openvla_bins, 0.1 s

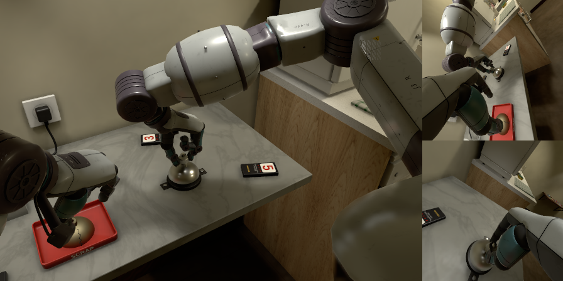R -71 44 904, -2 81 59, 86 -28 42, 10, tips 22 36 153, 24 77 154, 9 56 78. L -216 120 604, -26 64 72, -51 54 -67, 38, tips 22 -18 153, 22 -99 155, 8 -54 93. Camera 640, 2 -81 -58

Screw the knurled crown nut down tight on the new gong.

128 128 128 128 117 120 20 128 126 128 127 130 128 128 128 128 128 128 128 128 128 128 82 128 128 128 128 128 128 128 128 128
